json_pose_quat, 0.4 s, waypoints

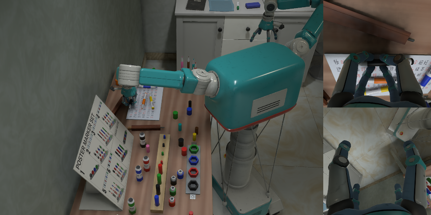R 342 -319 225, 0 0 -100, 31 95 0, 126, tips 0 -73 123, 72 0 123, 0 72 123, -72 0 123. L 392 510 27, 6 -4 -100, 95 32 4, 19, tips 0 16 123, 18 0 122, 0 -16 122, -16 0 123. Base. Camera -950 879 1259, 68 -28 -68, -41 -91 -4
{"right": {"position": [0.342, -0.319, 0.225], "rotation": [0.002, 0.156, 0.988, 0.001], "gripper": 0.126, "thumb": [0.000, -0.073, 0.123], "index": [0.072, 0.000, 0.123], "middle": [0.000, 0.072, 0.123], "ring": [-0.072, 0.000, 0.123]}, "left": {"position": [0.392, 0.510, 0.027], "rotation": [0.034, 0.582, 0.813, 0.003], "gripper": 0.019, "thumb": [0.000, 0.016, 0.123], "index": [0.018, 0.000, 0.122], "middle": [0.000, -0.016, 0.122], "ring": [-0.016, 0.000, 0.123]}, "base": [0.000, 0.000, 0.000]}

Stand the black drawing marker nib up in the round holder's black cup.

{"right": {"position": [0.341, -0.320, 0.225], "rotation": [0.001, 0.154, 0.988, 0.000]}, "left": {"position": [0.403, 0.474, 0.067], "rotation": [-0.008, 0.516, 0.853, -0.076], "gripper": 0.004, "thumb": [0.000, 0.004, 0.117], "index": [0.005, 0.000, 0.115], "middle": [0.000, -0.004, 0.116], "ring": [0.001, 0.001, 0.114]}}
